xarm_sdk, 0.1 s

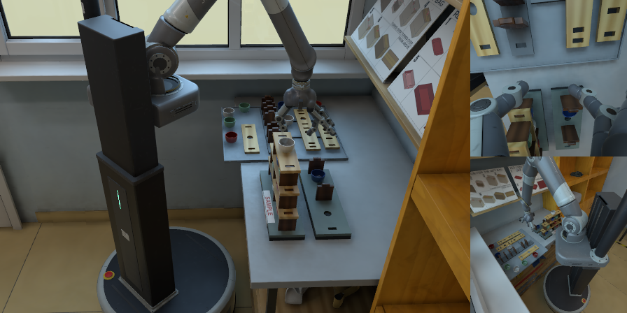R 426 -306 146, 1 -2 -100, 64 -77 3, 67, tips 0 -46 176, 30 124 157, 0 44 178, -30 124 157. Base. Camera -738 -1117 1015, 59 57 -58, 70 -71 1
arm.set_servo_cartesian([425.8, -305.7, 146.4, 178.6, 0.1, 39.5])
arm.set_gripper_position(375)
arm.move_thumb(0.0, -46.2, 175.7)
arm.move_index(30.3, 124.2, 157.1)
arm.move_middle(0.0, 44.3, 178.0)
arm.move_ring(-30.3, 124.4, 157.2)
base.move(0.0, 0.0, 0.0)

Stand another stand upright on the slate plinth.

arm.set_servo_cartesian([446.9, -251.4, 139.3, 179.3, 0.1, 42.0])
arm.set_gripper_position(379)
arm.move_thumb(0.0, -46.7, 175.7)
arm.move_index(30.3, 124.1, 157.4)
arm.move_middle(0.0, 44.7, 178.0)
arm.move_ring(-30.3, 124.9, 156.6)
